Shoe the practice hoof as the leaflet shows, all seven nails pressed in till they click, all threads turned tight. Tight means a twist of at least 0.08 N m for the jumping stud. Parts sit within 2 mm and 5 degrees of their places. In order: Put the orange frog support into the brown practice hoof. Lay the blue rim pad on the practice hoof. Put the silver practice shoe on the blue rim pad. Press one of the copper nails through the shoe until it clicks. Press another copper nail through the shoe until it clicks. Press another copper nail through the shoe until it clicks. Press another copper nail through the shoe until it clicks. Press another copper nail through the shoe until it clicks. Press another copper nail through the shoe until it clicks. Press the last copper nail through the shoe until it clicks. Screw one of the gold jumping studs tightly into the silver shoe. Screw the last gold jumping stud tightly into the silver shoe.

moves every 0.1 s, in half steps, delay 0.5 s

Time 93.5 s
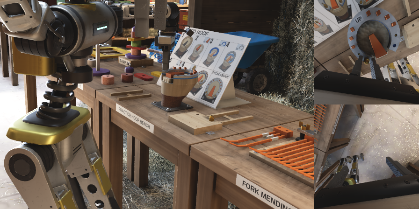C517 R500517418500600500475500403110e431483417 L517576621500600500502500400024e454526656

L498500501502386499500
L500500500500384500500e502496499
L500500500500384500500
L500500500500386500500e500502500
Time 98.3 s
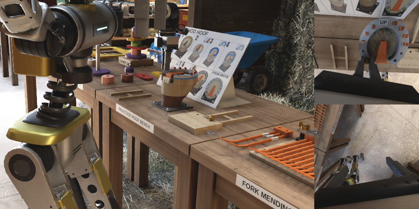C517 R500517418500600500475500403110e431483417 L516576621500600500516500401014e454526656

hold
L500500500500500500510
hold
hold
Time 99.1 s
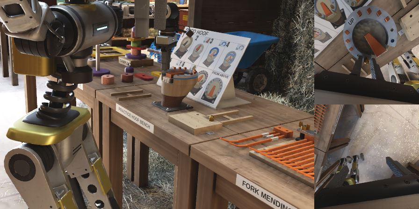C517 R500517418500600500475500403110e431483417 L516576621500600500465500406024e454525656

L500500500500390500500
L500500500500386500500e500498500
L500500500500386500500
L500500500500386500500
L500500500500384500500e502496499
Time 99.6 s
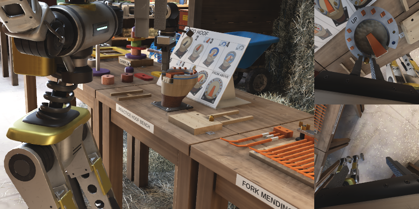C517 R500517418500600500475500403110e431483417 L516576621500600500490500401024e454526656

L500500500500384500500
L500500500500386500500e502498499
L500500500502386499500
L500500500502386499500e500502500
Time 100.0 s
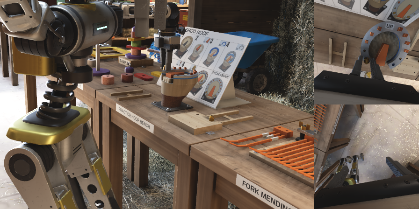C517 R500517418500600500475500403110e431483417 L516576621500600500569500428024e454524656

L500500500500386500500
L500500500500386500500
L500500500500386500500e502494499
L500500500500386500500
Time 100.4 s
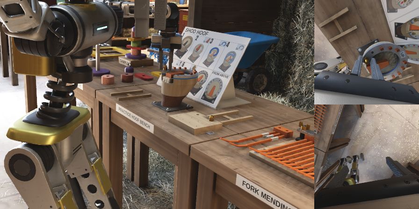C517 R500517418500600500475500403110e431483417 L516576621500600500600500507024e454524656

L500500500500386500500e500500500
L500500500500386500500
L500500500500386500500
L500500500502384499500e502496499
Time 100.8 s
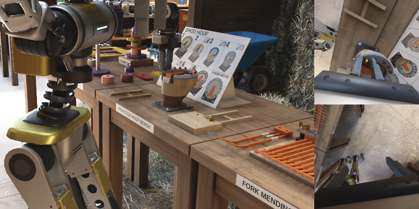C517 R500517418500600500475500403110e431483417 L516576621500600500559500581024e454523656

L500500500502384499500
L500500500500386500500
L500500500500386500500e500498500
L500500500500386500500
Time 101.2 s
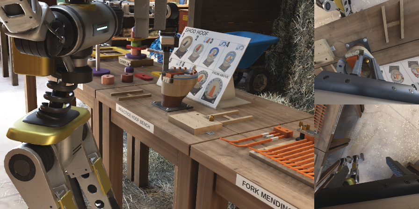C517 R500517418500600500475500403110e431483417 L516576621500600500476500597024e453522656

L500500500500394500476
L500500500500434500500
L500500500500478500500
hold
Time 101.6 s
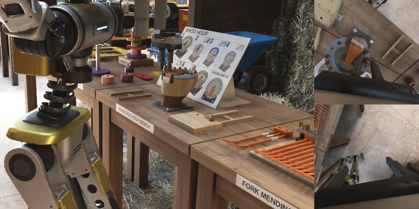C517 R500517418500600500475500403110e431483417 L516576621500600500410500544024e453521656

L500500500500508500500e503508500
L500500500500548500500e503510500
L500500500500592500500
L500500500500610500500
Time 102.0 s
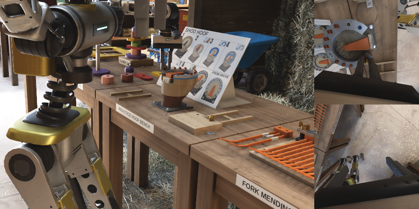C517 R500517418500600500475500403110e431483417 L516576621500600500401500484014e453520656

L500500500500614500500e500504500
L500500500500614500500
L500500500498614501500e503506500
L500500500498614501500
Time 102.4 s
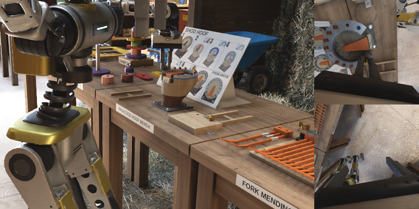C517 R500517418500600500475500403110e431483417 L516576621500600500400500509014e453521656

L500500500500614500500e503510500
L500500500500616500500
L500500500500616500500
L500500500500614500500e500502500
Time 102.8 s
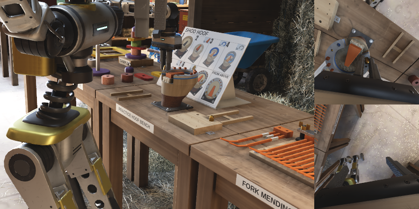C517 R500517418500600500475500403110e431483417 L516576621500600500442500582014e453522656

L500500500500614500500
L500500500500614500500e498508501
L500500500500614500500
L500500500500614500500
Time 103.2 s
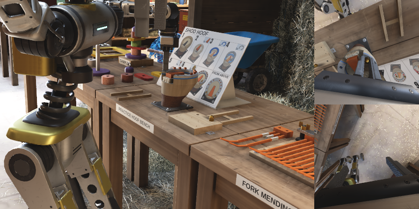C517 R500517418500600500475500403110e431483417 L516576621500600500526500597014e454523656

L500500500498614501500e503506500
L500500500498614501500
L500500500500614500500
L500500500500614500500e504504499
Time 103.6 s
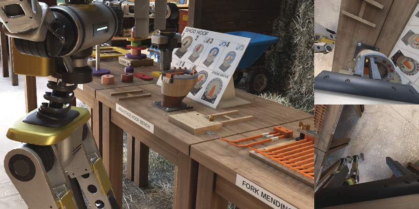C517 R500517418500600500475500403110e431483417 L516576621500600500590500543014e454524656

L500500500500616500500
L500500500500616500500e504506499
L500500500500614500500
L500500500500614500500
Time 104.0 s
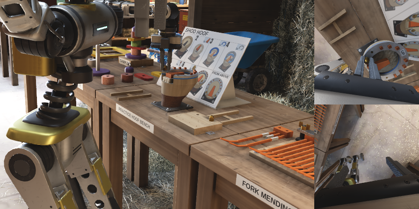C517 R500517418500600500475500403110e431483417 L516576621500600500591500458014e454524656

L500500500500606500500e504506499
L500500500500566500500
L500500500500524500500
hold
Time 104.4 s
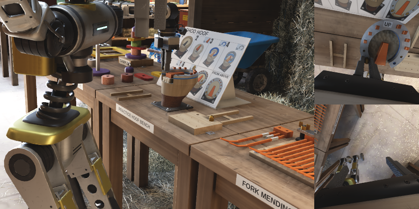C517 R500517418500600500475500403110e431483417 L516576621500600500526500403014e454525656

hold
L500500500500498500510
hold
hold
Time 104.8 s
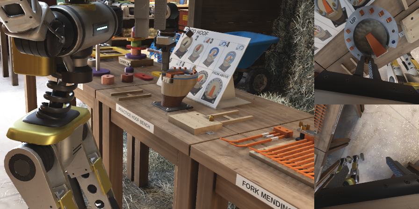C517 R500517418500600500475500403110e431483417 L516576621500600500465500406014e454526656

hold
L500500500500492500500
L500500500500452500500
L500500500500410500500
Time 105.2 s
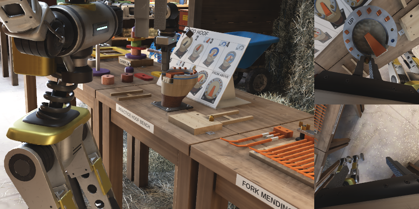C517 R500517418500600500475500403110e431483417 L516576621500600500465500406024e454526656

L500500500500390500500e504500499
L500500500500386500500
L500500500500386500500
L500500500500386500500e500498500
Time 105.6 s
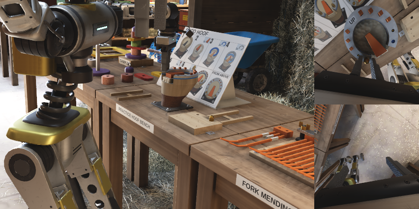C517 R500517418500600500475500403110e431483417 L516576621500600500480500402024e454526656

L500500500500384500500
L500500500500384500500
L500500500500386500500e500498500
L500500500500386500500
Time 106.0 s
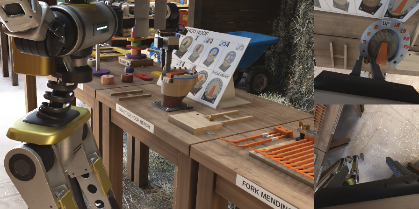C517 R500517418500600500475500403110e431483417 L516576621500600500561500421024e454525656

L500500500502386499500
L500500500502386499500e502500499
L500500500500386500500
L500500500500386500500
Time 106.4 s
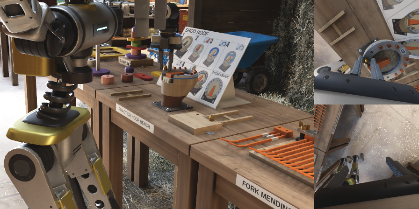C517 R500517418500600500475500403110e431483417 L516576621500600500600500496024e454524656

L500500500500386500500e502494499
L500500500500386500500
L500500500500384500500e500502500
L500500500502384499500
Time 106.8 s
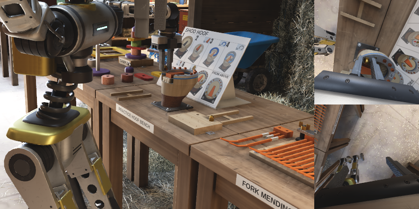C517 R500517418500600500475500403110e431483417 L516576621500600500567500574024e454523656

L500500500502386499500
L500500500500386500500e502496499
L500500500500386500500
L500500500500386500500
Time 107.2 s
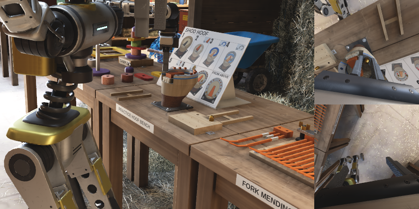C517 R500517418500600500475500403110e431483417 L516576621500600500486500599024e454523656

L500500500500386500500e500498500
L500500500500394500476
L500500500500434500500
L500500500
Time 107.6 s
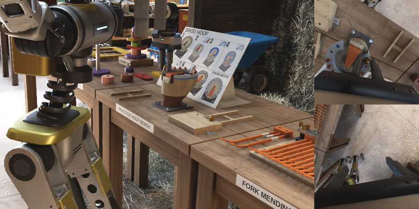C517 R500517418500600500475500403110e431483417 L516576621500600500415500553024e453521656

L500500500500496500500
L500500500500508500500
L500500500500550500500
L500500500500592500500e504506499
